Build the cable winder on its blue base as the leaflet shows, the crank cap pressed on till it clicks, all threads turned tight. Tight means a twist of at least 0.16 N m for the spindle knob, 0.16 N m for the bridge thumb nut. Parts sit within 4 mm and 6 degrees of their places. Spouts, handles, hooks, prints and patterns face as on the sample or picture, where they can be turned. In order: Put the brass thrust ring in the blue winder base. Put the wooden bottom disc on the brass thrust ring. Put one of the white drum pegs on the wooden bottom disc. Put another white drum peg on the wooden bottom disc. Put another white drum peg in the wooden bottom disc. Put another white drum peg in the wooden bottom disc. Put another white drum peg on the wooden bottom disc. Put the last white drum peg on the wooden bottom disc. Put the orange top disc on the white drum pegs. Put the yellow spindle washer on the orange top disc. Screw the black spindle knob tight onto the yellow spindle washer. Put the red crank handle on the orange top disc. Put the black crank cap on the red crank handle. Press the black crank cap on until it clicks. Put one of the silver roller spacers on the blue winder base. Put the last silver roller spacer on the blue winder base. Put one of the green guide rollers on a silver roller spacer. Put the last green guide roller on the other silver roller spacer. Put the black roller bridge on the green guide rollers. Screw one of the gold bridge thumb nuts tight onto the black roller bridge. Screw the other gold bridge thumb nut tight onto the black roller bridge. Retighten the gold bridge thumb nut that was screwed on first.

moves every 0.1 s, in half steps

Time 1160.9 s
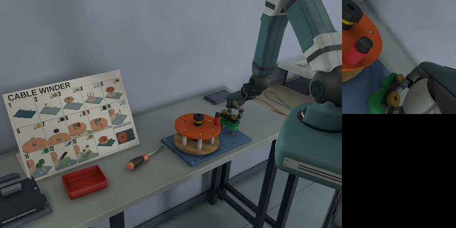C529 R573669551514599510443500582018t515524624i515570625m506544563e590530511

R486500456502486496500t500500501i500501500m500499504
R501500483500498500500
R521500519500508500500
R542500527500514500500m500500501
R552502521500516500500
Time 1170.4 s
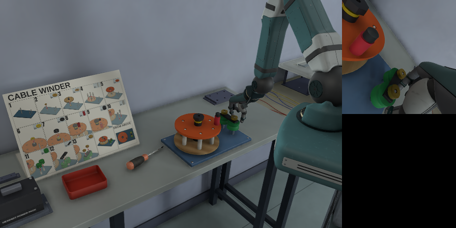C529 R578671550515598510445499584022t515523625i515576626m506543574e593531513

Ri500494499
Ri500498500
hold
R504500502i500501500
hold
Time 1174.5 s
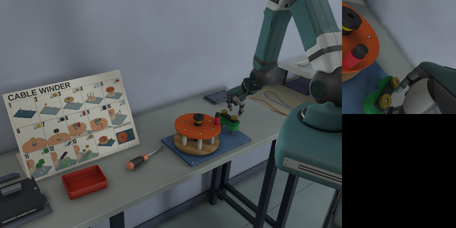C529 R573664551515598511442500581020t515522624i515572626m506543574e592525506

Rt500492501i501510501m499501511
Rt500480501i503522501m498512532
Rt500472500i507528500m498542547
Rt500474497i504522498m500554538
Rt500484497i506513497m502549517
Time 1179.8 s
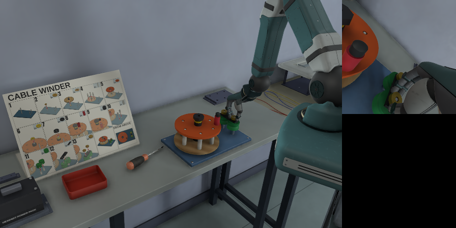C529 R572671551506600503456500590018t512530624i524561625m508566625e591531512

R508502503491534521500t508531487m498482493
R510502502491534521500
R510502502493534522500
R508502501494534524500t510532487i497486495m497481492
R510502499494534524500
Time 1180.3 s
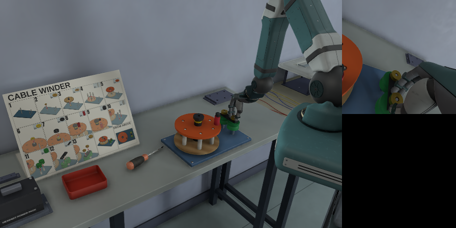C529 R572671551488599499481499598018t510530624i524561625m507566625e592532513

R510504499495532522500
R510502499498530523500t512531487i497485494
R510502499498530523500
R510504499498528523500
R510504499501526523500t514531487
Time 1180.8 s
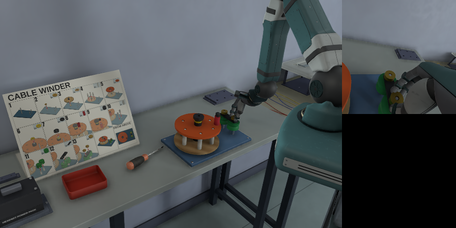C529 R572671551467594503509499600017t509531623i525561625m504566625e592534516

R510504499501524520500
R509504498500516513500
Rt516531486i496484493
hold
hold
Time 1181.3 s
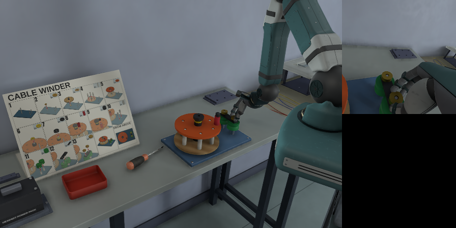C529 R573671551461592507516499599017t510532623i526563626m504565625e592536517

R500500500500500500500t516530487i495481492
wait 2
Rt517530487m501482493
Rt514526489i497482493m501485494
Rt507511497i498492498m500493498
Rt500499500i500501500m499500500
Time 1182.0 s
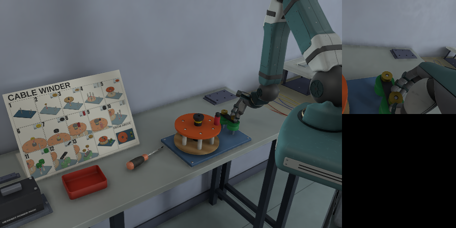C529 R573671551461592507516499599019t510531623i525564626m505566625e592536517

Rt500498500i499503500m499503500
Rt501496500i500505500m499504500
Rt503491500i499508499m501508499
Rt504491501m502508500
Rt504495501i500503500m502503500
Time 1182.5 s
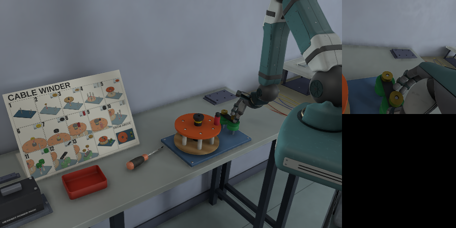C529 R573671551461592507516499599037t513521624i524573625m505575625e592536517

Rm501498501
Ri500499500
hold
hold
R501500502498494494500
R501500502497488487500
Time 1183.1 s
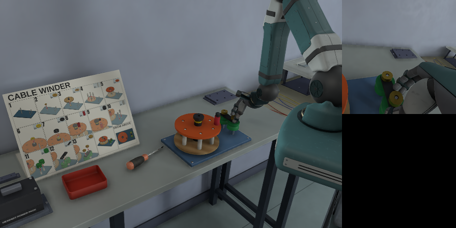C529 R573671551462592506515500599036t514521624i524572625m506572626e593536517

R500500503497482481500
R498500501499478480500
R496498501499476480500
R496498501500474479500
R497500500502474480500
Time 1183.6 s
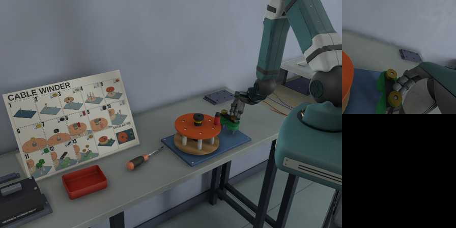C529 R573671551479598499494500600036t514521624i524572625m506572626e593533514

R497500500502474480500
R496498501504472480500
R494498500504470480500
R496500498504470480500
R496500498507470481500
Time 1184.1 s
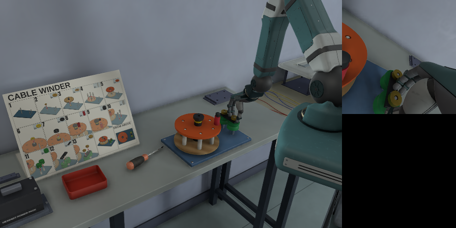C529 R573671551496600499471500596036t514521624i524572625m506572626e592531513

R496500498509470482500
R496500498509472482500
R496500498509472482500
R497500497510472484500
R497502497510474484500
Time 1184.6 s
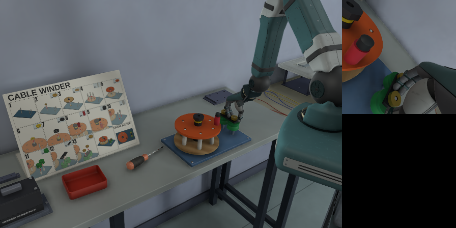C529 R573671551513599509444500583036t514521624i524572625m506572626e590531512

R497502497510476487500
R497502497506486492500
hold
hold
R502502499500500500500
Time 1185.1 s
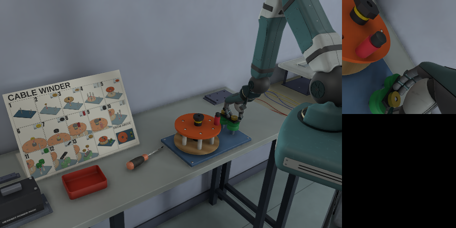C529 R573671551518597516435500576036t514521624i524572625m506572626e589532512

Ri500499500
hold
Rt501505500i500495500m500494499
hold
Rm500494500
Rt500504500i500495500m501496500
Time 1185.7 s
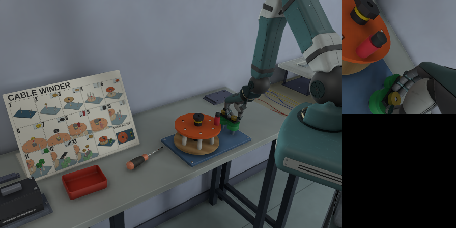C529 R572671551518597516435499576027t515525624i524569625m506566625e589532512

Rt500504500i500495500m501495500
Rt500499500i500495500m500501500
Rt500499500i500495500m500501500
Rt500507498i500497499m500496498
Rt502520494i499491497m499489496
Rt503531489i498486495m499484494
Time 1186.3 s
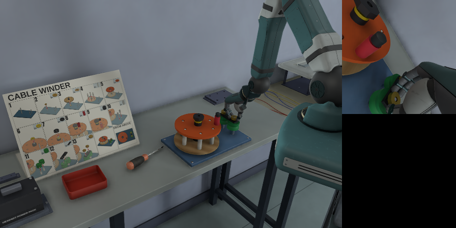C529 R572671551518597516435499576022t515527624i524564625m506565625e589532512

Rt504533487i498484494m499483493
hold
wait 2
R503502500494510505500
R503502500489522512500
R504502502487526516500
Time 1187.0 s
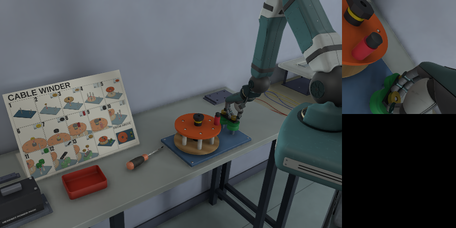C529 R573671551515598512441500581019t515529624i525563625m506564625e590531512

R504502502489528515500
R504502502490528516500
R505502503491530518500
R507502502490530519500
R507502502493532519500
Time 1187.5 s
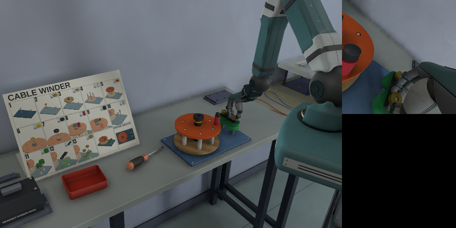C529 R572671551501600501463500593018t513530624i525561625m507565625e591531513

R507502502493532519500
R508502501494530521500t507530488m499481492
R508502501496530520500
R510502499496530520500
R510502499497528521500t511530488i497488496
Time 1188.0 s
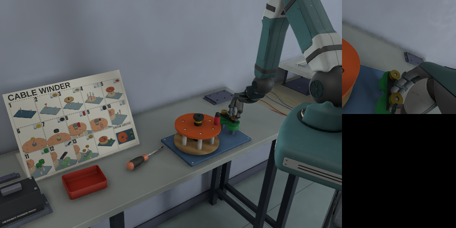C529 R572671551483599498488500599018t510530623i525560624m509566625e592532514

R510502499498528520500
R510502499498526520500t513530488m496479491
R510504497498524520500
R510504499498518513500t515530487m497478490
hold
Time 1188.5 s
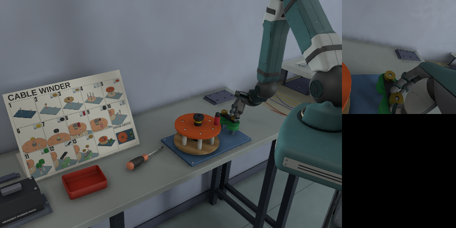C529 R572671551468595503507500600017t510531623i526560625m506566625e592534516

R507502499498504501500i496487494m500479491
hold
R501500502500500500500t515529488i495486494
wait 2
Rt516530488
Rt514526490i496488495m498482493
Rt506511497i498495498m499492497
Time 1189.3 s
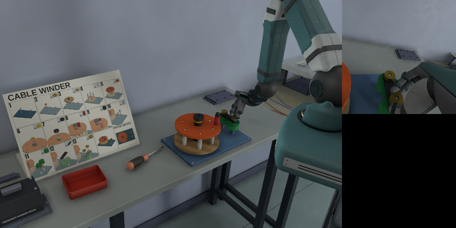C529 R573671551469595503506499600018t511531623i526561625m507567625e592534516

Rt499500500i500501500m501500500
Rt500498500i500503500m501503500
Rt500496500i500505500m501504500
Rt503492500i500510500m500508500
Rt504491501i498510500m500505500
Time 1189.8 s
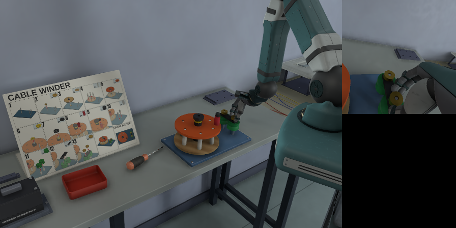C529 R573671551468595503507500600029t511526623i526567625m507572625e593534516

R500500500t504495501i498506500m499500500
Ri498501500
Rt501501500
hold
Ri500499500
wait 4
R499500498498502501500
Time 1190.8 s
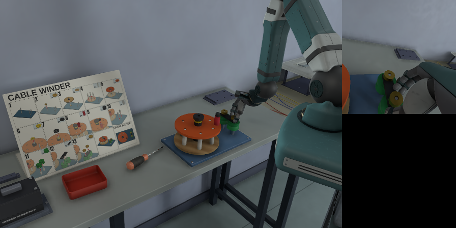C529 R573671551468595503507500600036t515521624i524572625m506572625e593534516

hold
R500500500
hold
hold
R500488503500496497500
R498478504500492494500
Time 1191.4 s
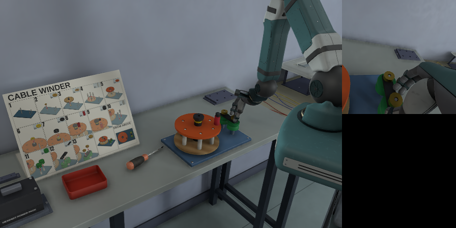C529 R573669552469595502507500600035t515521624i524572625m506572625e593533515

R495476507501486489500
R491478511500480484500
R486482515500476482500
R486486515502474480500
R486488515502472480500
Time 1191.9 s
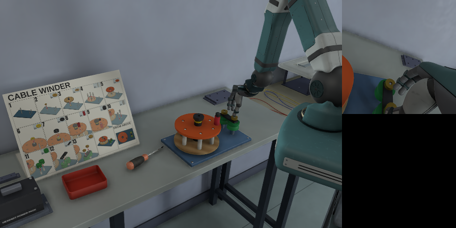C529 R571665555484599498486500599035t515521624i524572625m506572625e593528510

R486492515503470479500
R486496515504470480500
R486498512506470482500
R488498510507470484500
R488500510509470482500
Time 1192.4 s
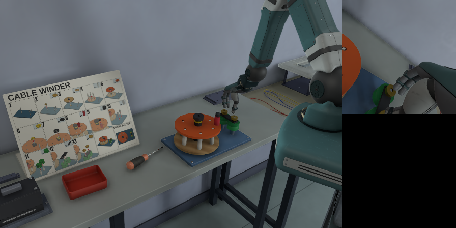C529 R568664558502600501460500591035t515521624i524572625m506572625e592527508

R486502512509470482500
R485502510510472484500
R488504510510472484500
R488504510511472482500
R489506509511474485500
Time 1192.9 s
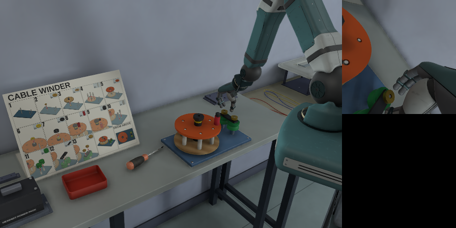C529 R565665562516598513437500577035t515521624i524572625m506572625e589529509

R488506508511480488500
R491506505509484492500
R495508504506490495500
R497506503503494497500
R497504503
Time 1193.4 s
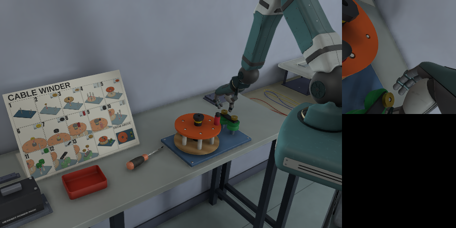C529 R564666563520596521428500570035t515521624i524572625m506572625e588531511

hold
R500500500500500500500
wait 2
R502514499
R502528499
R503526500
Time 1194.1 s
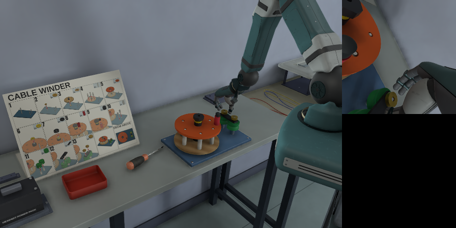C529 R564669563520596521428500570035t515521624i524572625m506572625e587533513

R501514502
hold
hold
hold
Rt500504500i500495500m500495500
R500500500
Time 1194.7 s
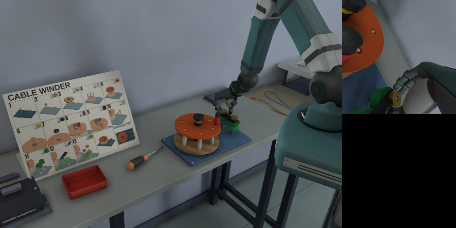C529 R564671563520596521428500570034t515522624i524571625m506571625e586535514

Rt500504500i500495500m500495500
Rt500504500i500495500m500495500
Ri500501500m500499500
Rt500504500i500501500
Rt500504500
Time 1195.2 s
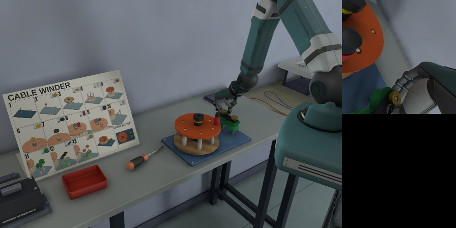C529 R564671563520596521428500570025t515528624i524568626m506567626e586535514

Rt500504500
Rt501508498i499494499m500493498
Rt502518494i499489497m500488495
Rt503528489i498484495m500484493
Rt503524491i498487496m500487494
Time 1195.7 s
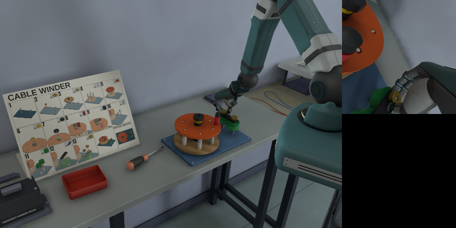C529 R564671563520596521429500570020t515530624i524566625m506566625e586535514

Rt503521493i498490497m499489496
Rt503524491i498488496m499487495
Rt503522491m499488495
Rt503521493i498490497m500489496
hold
R500500500497506503500t503521493
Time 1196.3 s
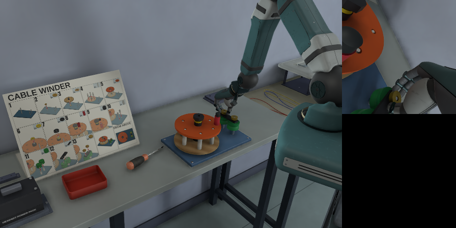C529 R564671563520596520429500570020t515530624i524566625m506565625e586535514

R501498502492516509500t503522492i499489497m500488495
R503498503488524513500t504526490i499487496m500487494
R503498503487526516500t505529488i498486495m499485493
R503498503487528516500t506530487i497486495
R503498503489530518500
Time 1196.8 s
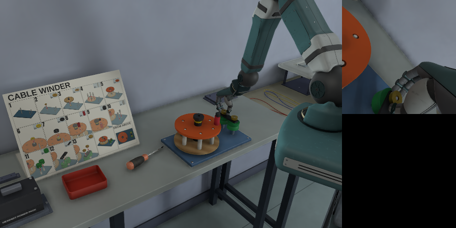C529 R564671563510599506446500584019t511531623i524565625m505565625e587534514

R504498502490532519500m500485494
R505498503490532519500
R505498503491532521500t512529488
R507498502493534522500
R507500502493534522500t514530487
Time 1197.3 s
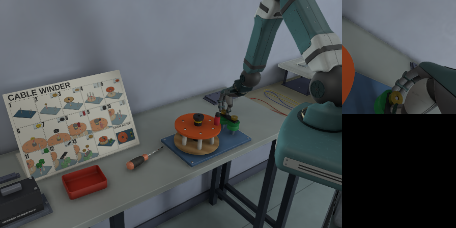C529 R564671563492600498473500596018t508531623i524564624m507566625e589535515

R507500502494532521500
R507500499497530521500
R507500499497530521500t516530487m499483493
R507500499497528521500
R507502499500528521500t518529487
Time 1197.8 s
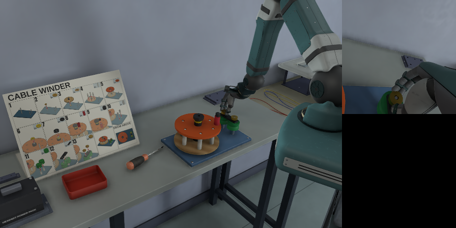C529 R564671563472596500499500600018t506532623i524564625m508567625e590536516

R507502499500526521500
R506502498500524521500t520529487i497486495
R507502499501518517500
R507502499m497480492
R507502499500504503500
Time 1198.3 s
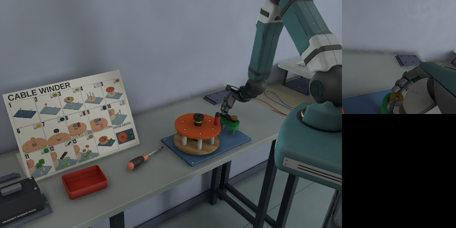C529 R564671563460591506513499599019t516531623i523563625m506567625e590538518

hold
hold
R500500500500500500500t509530487i498488496m500481493
hold
R503500500
hold
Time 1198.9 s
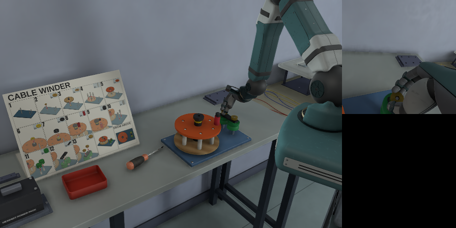C529 R564671563460591506512498599019t516531623i523563625m506567625e589538518

Rt506518494i499492498m499488496
Rt501503499i500499499m500498499
Rt500498500i500502500m500502500
Rt501497500i500504500m500504500
Rt501492500i500507500m500506500
Rt500491500i500508500m500505500
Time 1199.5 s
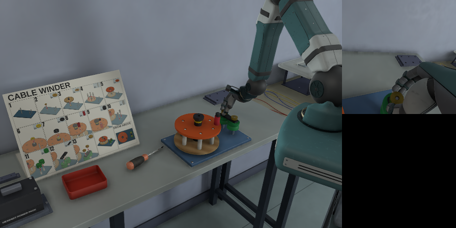C529 R564671563460591506513499599025t516528624i524567625m506571625e590538518

Rt499494501i500504501m500501500
Rm500498500
Ri500499500
Rt500501500
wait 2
R503500500496494493500
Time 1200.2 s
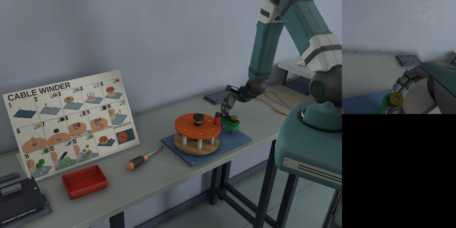C529 R564671563460592506513499599035t515522624i524571625m506572625e590538518

R504502502497486484500
R501500502497480481500
R498498501499478480500
R496498501502476480500
R496500501502476480500
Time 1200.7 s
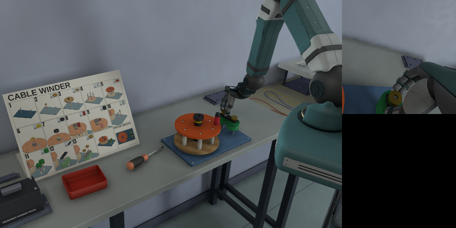C529 R565671563477597499493499600035t515522624i524572625m506572625e590536516

R496500501502474480500
R497498500502472480500
R497498500503472479500
R496498501504472480500
R494500500507470481500
